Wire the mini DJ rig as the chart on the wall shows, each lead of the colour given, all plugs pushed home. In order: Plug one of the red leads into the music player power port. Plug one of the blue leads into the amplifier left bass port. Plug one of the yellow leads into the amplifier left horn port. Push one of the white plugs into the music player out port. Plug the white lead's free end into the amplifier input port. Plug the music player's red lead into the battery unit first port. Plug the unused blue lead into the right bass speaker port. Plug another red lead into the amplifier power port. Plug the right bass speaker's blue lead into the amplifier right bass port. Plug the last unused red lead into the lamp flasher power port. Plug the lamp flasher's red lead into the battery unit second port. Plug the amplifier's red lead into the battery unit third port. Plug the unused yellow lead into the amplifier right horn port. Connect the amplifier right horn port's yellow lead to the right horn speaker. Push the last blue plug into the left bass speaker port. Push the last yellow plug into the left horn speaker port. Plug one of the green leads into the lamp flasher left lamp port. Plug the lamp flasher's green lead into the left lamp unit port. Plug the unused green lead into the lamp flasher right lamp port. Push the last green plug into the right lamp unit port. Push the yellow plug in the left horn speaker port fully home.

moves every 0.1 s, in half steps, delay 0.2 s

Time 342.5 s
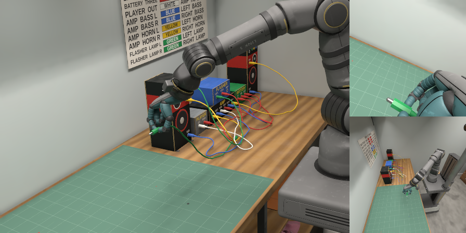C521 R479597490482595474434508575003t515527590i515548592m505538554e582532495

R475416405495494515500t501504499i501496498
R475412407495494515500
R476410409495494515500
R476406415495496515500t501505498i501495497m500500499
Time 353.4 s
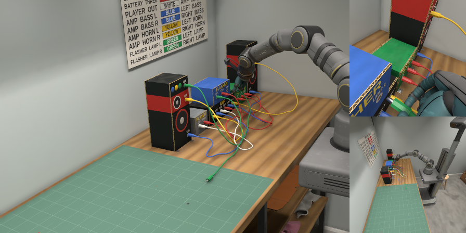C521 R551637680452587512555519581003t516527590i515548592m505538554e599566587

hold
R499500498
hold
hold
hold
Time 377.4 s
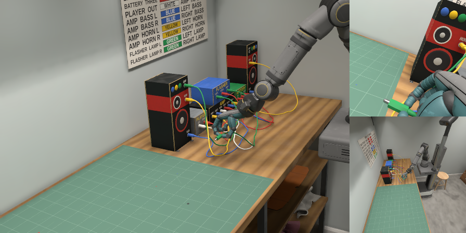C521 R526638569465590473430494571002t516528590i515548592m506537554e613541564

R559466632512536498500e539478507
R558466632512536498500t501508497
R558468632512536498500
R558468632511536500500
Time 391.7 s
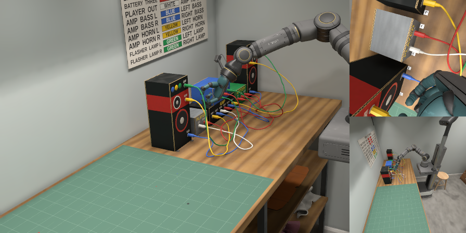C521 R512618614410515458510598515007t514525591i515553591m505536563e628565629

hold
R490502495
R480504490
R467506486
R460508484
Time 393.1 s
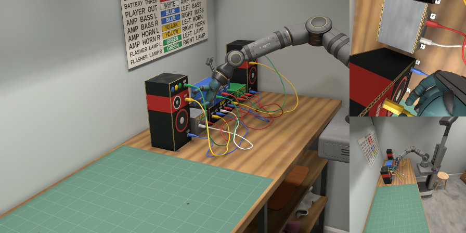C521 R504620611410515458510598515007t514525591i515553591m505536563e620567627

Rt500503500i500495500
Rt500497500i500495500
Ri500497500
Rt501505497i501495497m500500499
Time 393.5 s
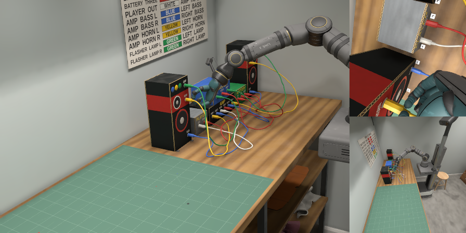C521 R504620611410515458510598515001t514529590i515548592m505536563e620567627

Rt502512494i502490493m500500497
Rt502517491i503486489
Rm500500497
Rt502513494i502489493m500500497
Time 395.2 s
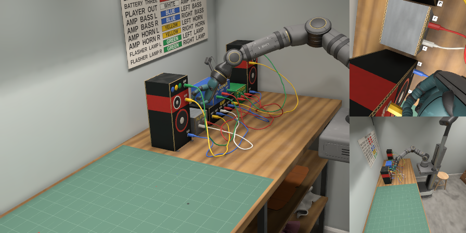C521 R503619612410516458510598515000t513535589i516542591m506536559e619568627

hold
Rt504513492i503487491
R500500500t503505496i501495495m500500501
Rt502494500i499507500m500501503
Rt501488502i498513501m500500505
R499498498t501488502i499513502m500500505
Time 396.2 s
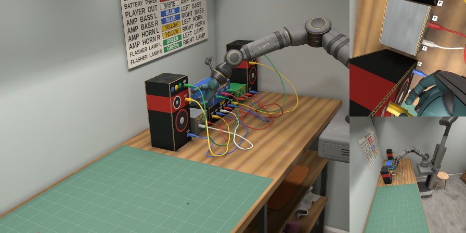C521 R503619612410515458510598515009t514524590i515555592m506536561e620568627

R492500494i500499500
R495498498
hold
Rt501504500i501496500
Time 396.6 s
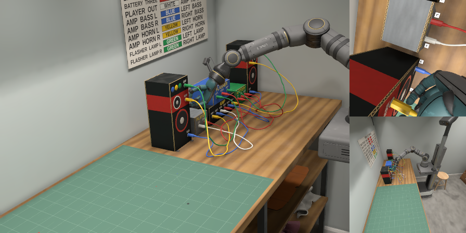C521 R501619611410515458510598515009t514524590i514555592m506536562e618569626

Ri501495500
Ri501495500
Rt500502500i500497500
Rt500502500i500500499
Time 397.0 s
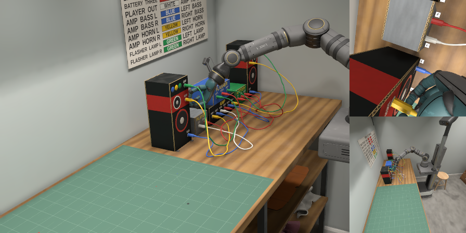C521 R501619611410515458510598515005t515526590i515552592m506536562e618569626

hold
Rt500499500i500498499
Rt501506497i502490496m500500499
Rt501513492i503484491m500500497
Rt502517490i504483489
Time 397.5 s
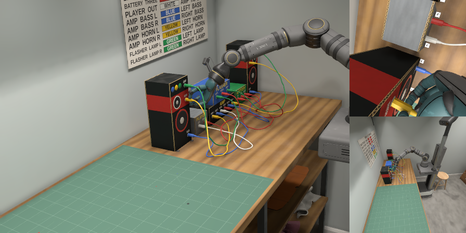C521 R501619611410515458510598515003t515528590i515551592m506537562e618569626

Rm500500497
Rt502516491i503483489m500500497
hold
R499498503i504483489m500500497
R495498504
R493496505
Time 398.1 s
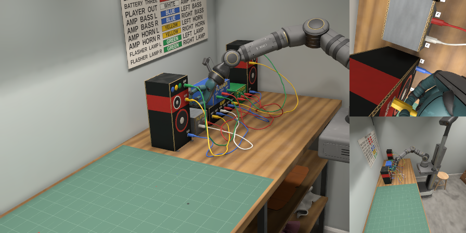C521 R501619611410515458510598515000t515530589i516549591m506537557e618569626

R491496505m500500498
R490496508
R488496508
hold
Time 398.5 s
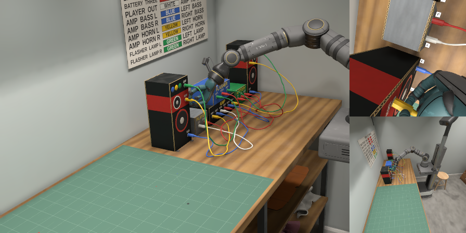C521 R500619611411516458510598515000t515530589i515549591m506537554e617569626

Rm500501499
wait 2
R494498502t502509496i502489494
R497500499t500502499i500498499
Rt500499500i500501500
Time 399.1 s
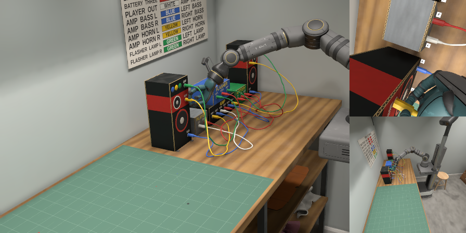C521 R500619611411516458511598515000t514530589i515549591m506538553e617570626

R500500500t500498500i500501500
R510498505t500498500i500501500
R523494511t500497500i500502500
R539490520503494497500t500497501i500502500
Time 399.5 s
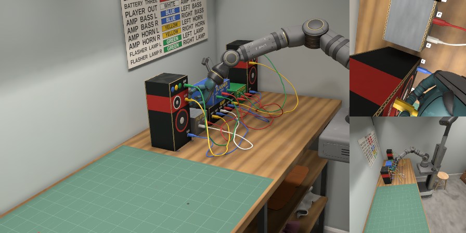C521 R500619611410515459510598515003t514529589i515551591m506538553e617569626

R549486525506488494500t500499500
R553480530511478490500t500499501i499502500m500499504
R552478533516468486500t500497501i499503500m500498506
R547474532522462484500t500491501i499508500m500499506
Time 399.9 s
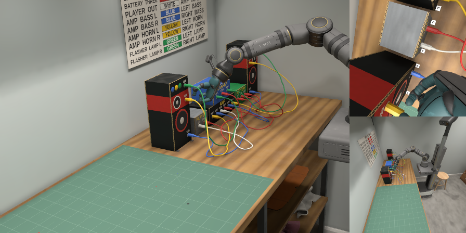C521 R506618614412518456511598517007t514526589i515553592m506538553e621568628

R544472533524458483500t500489501i499511500m500500505
R541470532524456483500t500490501m500501504
R539466533524456483500t499494500i499506500
R537462532526456484500
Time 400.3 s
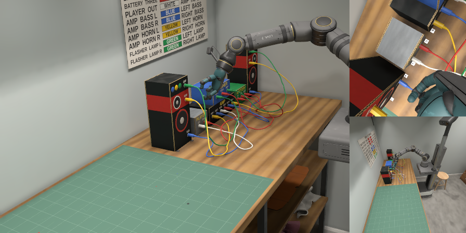C521 R514614619424531442515594531019t514517591i514562592m506536560e625568629

R534460530527456486500
R532458529527458486500
R526460527524462489500
R519470517516472492500
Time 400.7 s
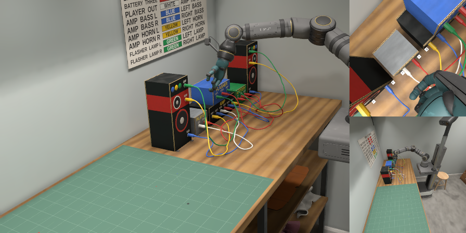C521 R520609623443546432513587547025t513513591i513566592m506537562e623567628

hold
R504494505504494499500
R501498502
hold
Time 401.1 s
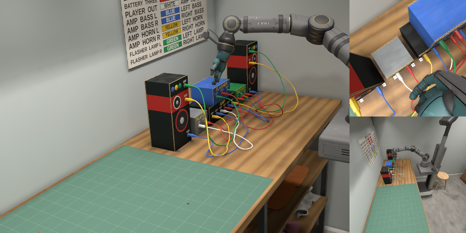C521 R523605626455554428509582556025t513513591i513566592m506537562e621566626

hold
hold
hold
hold
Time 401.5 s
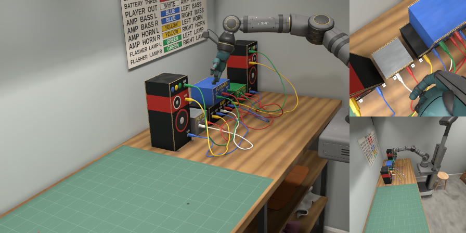C521 R523605626455554429509582557025t513513591i513566592m506537562e621566626

hold
hold
hold
hold
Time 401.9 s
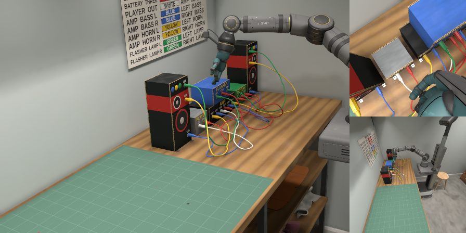C521 R523605626455554429509582557025t513513591i513566592m506537562e621566626

done
